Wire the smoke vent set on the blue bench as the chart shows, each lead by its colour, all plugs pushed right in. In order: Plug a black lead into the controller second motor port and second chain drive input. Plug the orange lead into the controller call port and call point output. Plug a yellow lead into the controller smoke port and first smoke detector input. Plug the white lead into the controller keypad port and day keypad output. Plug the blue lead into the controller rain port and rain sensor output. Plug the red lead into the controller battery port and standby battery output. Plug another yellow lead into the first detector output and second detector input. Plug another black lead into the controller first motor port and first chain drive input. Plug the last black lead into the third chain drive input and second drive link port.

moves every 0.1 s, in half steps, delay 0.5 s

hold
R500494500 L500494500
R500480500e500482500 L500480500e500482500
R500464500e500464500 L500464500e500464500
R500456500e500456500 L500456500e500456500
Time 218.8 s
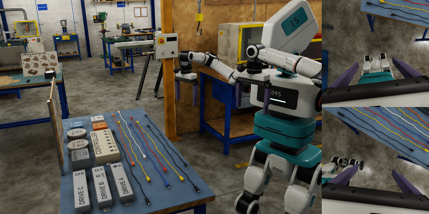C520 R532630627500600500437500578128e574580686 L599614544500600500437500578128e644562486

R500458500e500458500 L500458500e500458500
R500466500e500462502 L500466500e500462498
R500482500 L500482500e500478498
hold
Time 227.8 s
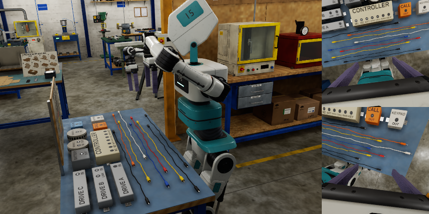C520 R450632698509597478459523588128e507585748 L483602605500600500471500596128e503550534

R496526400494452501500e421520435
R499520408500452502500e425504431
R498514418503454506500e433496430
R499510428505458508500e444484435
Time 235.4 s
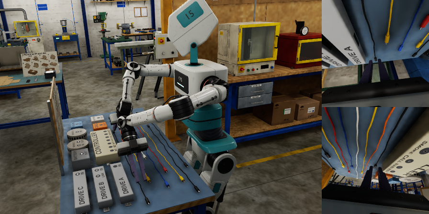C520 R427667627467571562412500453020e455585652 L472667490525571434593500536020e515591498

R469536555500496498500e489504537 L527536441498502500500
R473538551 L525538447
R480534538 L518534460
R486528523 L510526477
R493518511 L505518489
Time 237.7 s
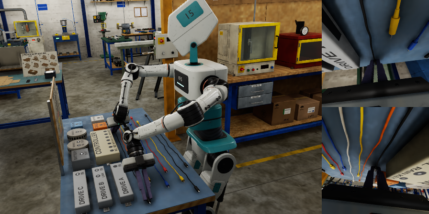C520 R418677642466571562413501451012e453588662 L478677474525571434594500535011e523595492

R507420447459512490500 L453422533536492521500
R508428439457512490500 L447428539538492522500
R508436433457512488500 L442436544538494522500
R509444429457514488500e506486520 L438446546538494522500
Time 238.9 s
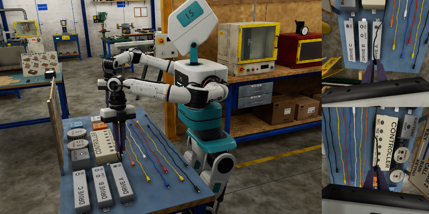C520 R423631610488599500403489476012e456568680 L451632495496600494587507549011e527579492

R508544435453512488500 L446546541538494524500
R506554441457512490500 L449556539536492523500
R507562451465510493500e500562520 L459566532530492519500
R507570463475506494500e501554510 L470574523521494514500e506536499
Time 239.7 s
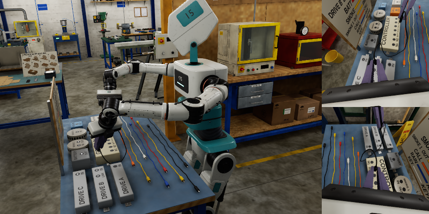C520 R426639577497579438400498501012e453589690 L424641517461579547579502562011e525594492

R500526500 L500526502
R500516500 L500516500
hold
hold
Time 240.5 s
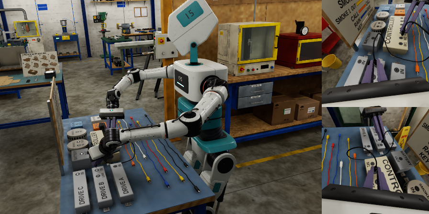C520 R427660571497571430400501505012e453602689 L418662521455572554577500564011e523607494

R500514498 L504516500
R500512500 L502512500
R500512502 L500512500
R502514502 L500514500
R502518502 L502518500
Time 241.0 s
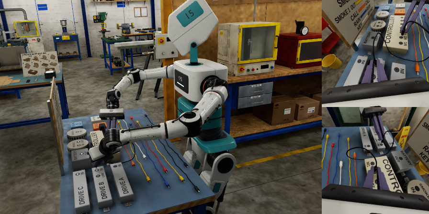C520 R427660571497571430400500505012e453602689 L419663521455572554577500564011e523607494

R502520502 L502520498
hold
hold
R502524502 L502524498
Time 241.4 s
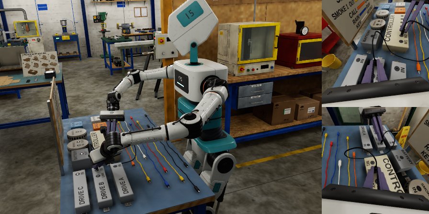C520 R427663571496571429400500505012e453604689 L419666521455571554577501564011e523609494

R502530504 L504530498
R500536504 L504536496
R501540506 L504540496
R502534504 L504534498
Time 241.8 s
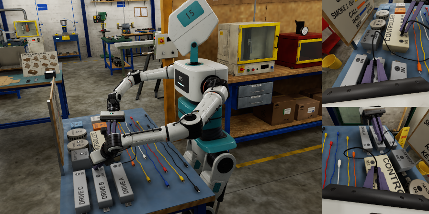C520 R427663571496570428400499505012e454604689 L419666521454570554577501564011e523609494

R502532502 L502532498
R502520502 L502520498
R502510502 L502508498
R502506502 L502506498
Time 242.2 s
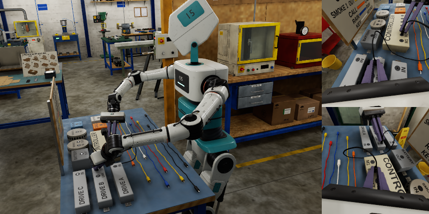C520 R427665571496569428400499505012e454606689 L419668521454570555577501564011e524610494

hold
hold
R500500500500500500500 L500500500500500500500
hold
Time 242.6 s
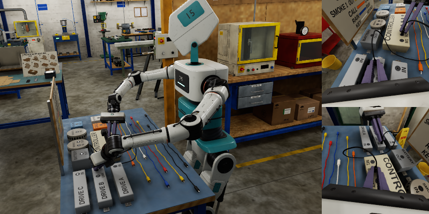C520 R427665571496569428400499505012e454606689 L419668521454570555577501564011e523611494

hold
hold
R500500500500500500510 L500500500500500500510
R500500500500500500508 L500500500500500500509
hold
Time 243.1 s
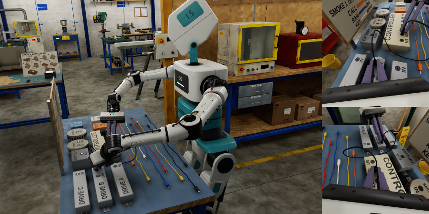C520 R427665571496570429400500505012e454605689 L419668521455571554577500564011e523610494

hold
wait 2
R500498502 L502498498
R501492512502500500500 L507492493
R502480524 L515478487498500498500
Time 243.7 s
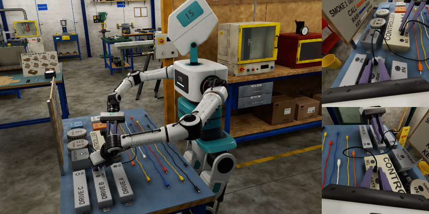C520 R427665571496570429400500505022e454605689 L419668521455571554577500564021e523610494

R501458536502500500500 L522458482
R500440546508498499500 L524440482494502497500
R497426557516496500500 L527428485485504491500
R498422564526494504500 L527422493477506488500
R497420571535492505500e502420502 L526424504470510485500
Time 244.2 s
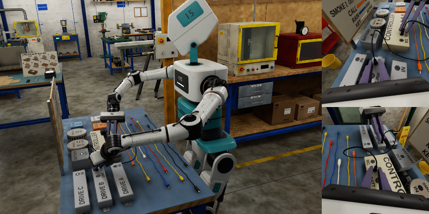C520 R427664572496571429400500505020e454605690 L420667520455571554577500564020e524610494

R495424575541492506500e502446496 L527428509466510481500e477432510
R494430581543492506500e505428487 L526434518464510479500e472430519
R492438589543492504500e509420487 L525440526464510479500
R489444597543492506500e514434497 L527450534464510481500
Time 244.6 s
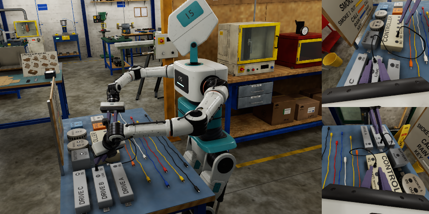C520 R427652582497575434400499504020e455597697 L425655517458576550578502563020e528603490

R488456604543492506500e512452499 L528460538464508481500
R486466610541492504500e512460503 L528470544464508481500
R487478614541492504500 L527482550464510481500
R485490616541492506500 L525496554466510481500
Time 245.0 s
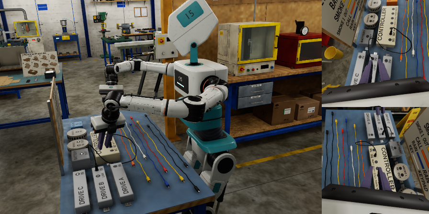C520 R426635598496590457400495497020e456582697 L431638518471590532582507556020e524589492

R485502616541492506500 L525506554466508481500
R485514614539494504500e512492523 L525518554468508483500
R485524612537494505500e513498527 L523526554470508485500
R484532608537494505500e509508529 L523534554470508485500e456486564
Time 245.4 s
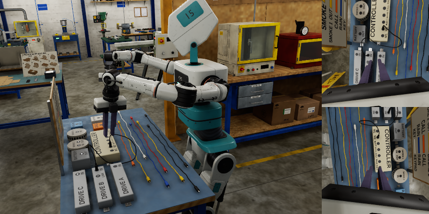C520 R424624621494599485401492490020e459571698 L437629526485599506587510548020e517578499

R486542604535494505500e507514527 L521540550470508485500e459476574
R485550600535494505500e507516527 L520546546470508485500e462478582
R487556596533492505500 L520552544472506485500e460500582
R486560588533494505500 L518556540474506484500e462514582
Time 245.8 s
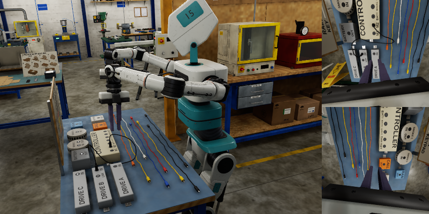C520 R421624646490599514402493482020e462568703 L443630538498598481591510540020e507573510

R486566582533494505500 L515560535474508484500e466520586
R487572576531494505500 L515562529473508487500e470532583
R488574565526494504500 L514564525477506488500
R491574553520496504500 L510562517481504492500
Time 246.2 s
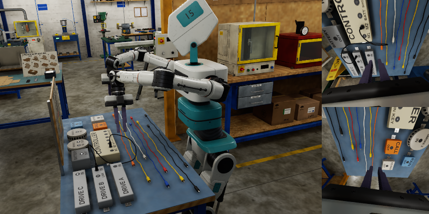C520 R418633669485591538403495475020e464571709 L448639549507591458594507532020e497569526

R492570541514498503500 L507556509487504495500
R495558531508498501500 L506546503494504497500
R496544518504498502500 L504534500498502498500
R497528508 L502522498
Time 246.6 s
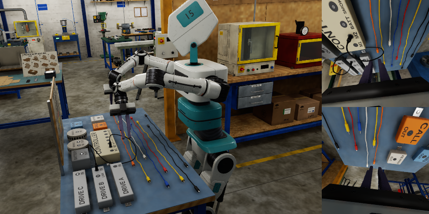C520 R415648688480579558405498470020e464577713 L451652557514578440597503526020e490574545

R498516502 L500512498
R500506502
R500502500
L500500500
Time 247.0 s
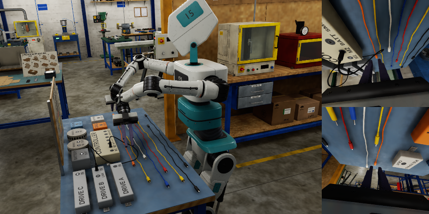C520 R413663698478571567405501468020e462584712 L453664560516571431597500523020e487584554

hold
R498504504 L502504496
R494510517500502500500 L504510484500498500500
R489520533500504500500e505504510 L511520467500494500500e502502478
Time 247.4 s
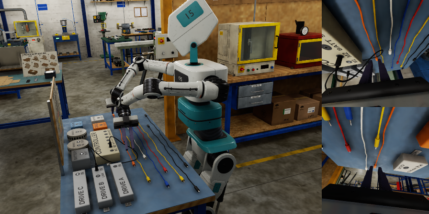C520 R413667699477571567406500467020e462586712 L454667559516570431597500523020e486586555

R481528552500506500500 L517530446500492500500e504502461
R478532560500508500500e510526521 L520534440500492498500
R483536552e512532523 L517536450
R489534537 L511532467
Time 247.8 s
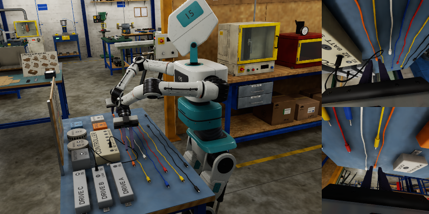C520 R413668699477571567406500467020e462586712 L454667559516571431597500523020e486586554

R492522519 L506522481
R497512508 L503514490
R498506502
hold
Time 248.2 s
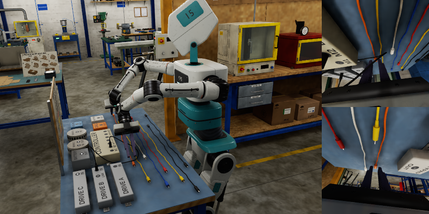C520 R409673709480571568404501472020e463589715 L457673549520570432596500528020e487587547

R500506502500500500481 L500504498500500500480
hold
hold
hold
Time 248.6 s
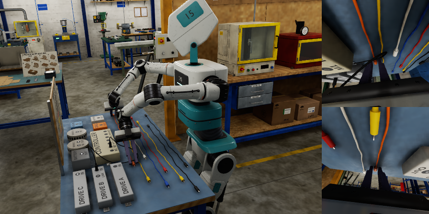C520 R407678715481571568404501472019e464593717 L458678544520570432596500528020e487590543

R500506502
hold
hold
hold
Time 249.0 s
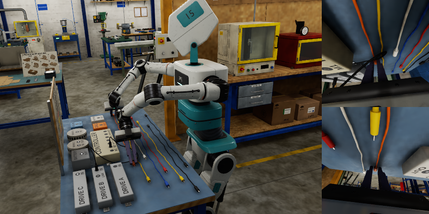C520 R407678715480570568404500472019e464593717 L459678544520570432596500528012e487590543

R500494500 L500492498
R500478498 L498478500
R499450494498500500500 L494450505502498502500
R499430490494502501500 L493428511504496504500
R498416482486502497500 L490414517511492509500e514436483
R498410474478504496500 L484408524518488516500e522426476
R495412466467506495500 L479408532524482524500
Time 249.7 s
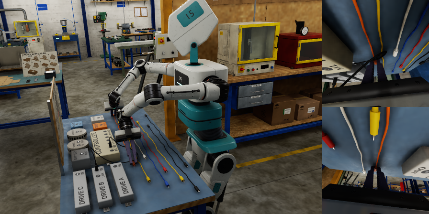C520 R407678715480571568404500472012e464593717 L459678543520570432596500528011e488589543

R494418458459508494500 L476412538529480529500
R493428452457508494500 L470420543529478531500
R493436446457508494500 L467430549531478531500
R491446443457508494500e504478498 L463440554531478531500
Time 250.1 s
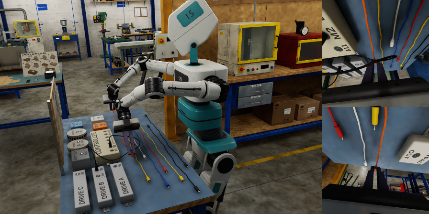C520 R407664712481575564404499472012e467587721 L457664546519574436595502531011e490579540

R490456439457508496500 L461448554531478531500
R490466437457508496500 L457460556531478531500e518480482
R492474434457506494500 L456468560531480533500
R492484432457506494500 L456478560531480533500
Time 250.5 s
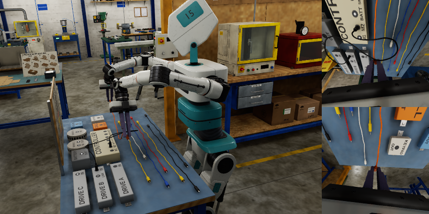C520 R406646703487590541402496478012e471581725 L452644554509589455588514546011e496566532

R489494431457508496500 L456486560533478533500
R490502433455508496500 L453498559533478533500
R492510434455508494500 L453506559531480533500e505510485
R492520438455508494500 L455516557531480531500e503512488
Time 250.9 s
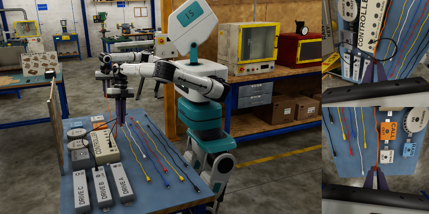C520 R404635690492599510401493486012e472578724 L443632566493597478574520564011e500561528

R492528440457508496500 L459526552531478531500
R493536442457506496500 L462538548531478533500
R493544448457506494500 L464546546531480533500
R494556456461508496500e505538510 L470560541527484528500
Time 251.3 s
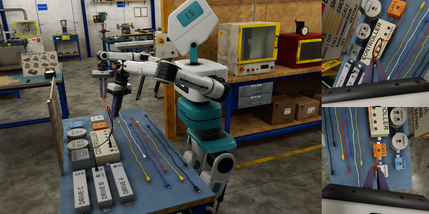C520 R401633675495597477400494494012e470581724 L433629580470595498557519580011e502562524

R495566464470506497500 L475570535522488522500
R498564474484504500500 L482570524513492513500
R498558484494502501500 L489566513
R501546492 L494554505e487532509
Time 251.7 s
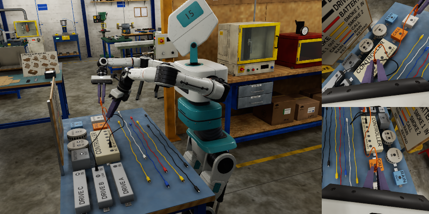C520 R400639661497585447400497500012e471588725 L424634592447584513538510592011e501566522

R500538496 L498542502e492522505
R500526498 L500528502500500502500e494518505
R502516500 L500518500
hold
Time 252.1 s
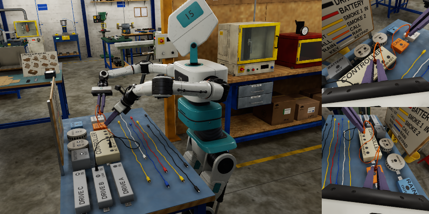C520 R398652653497571430400500505012e471597726 L418648599433572520528500596011e497577522

L500502498
hold
hold
hold
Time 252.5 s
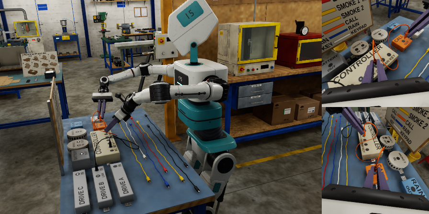C520 R398661652496571429400500505012e470600725 L417658600433571520528500596011e495583524

R498506500 L500504500
R498512500 L500510500
R498512500 L500514500
R500512500 L500514500
R500512500 L502512500
R500512500 L502512500
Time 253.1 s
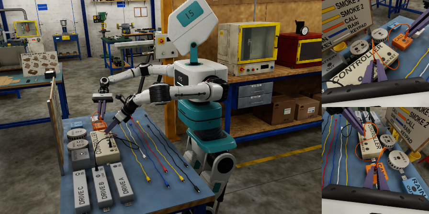C520 R398661652496571429400500505012e470600725 L417659600432571520528500596011e495584524

R500512502 L500514500
R500516502 L500516500
hold
hold
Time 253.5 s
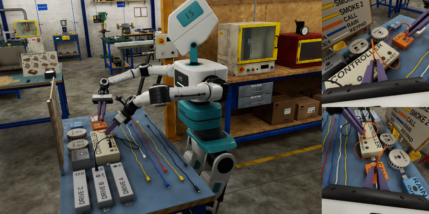C520 R398664652496571429400500505012e470601724 L417661600432571520528500596011e494586524

hold
R500518502 L502518498
R500528504 L504528498
R500534504 L504536498
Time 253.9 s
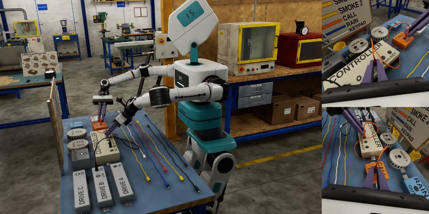C520 R398665652496570429400500505012e470602724 L418663600432570520528500596011e494588524

R498538504 L504538498
R500532504 L502532498
R500528502 L502530498
R500518500 L500518498
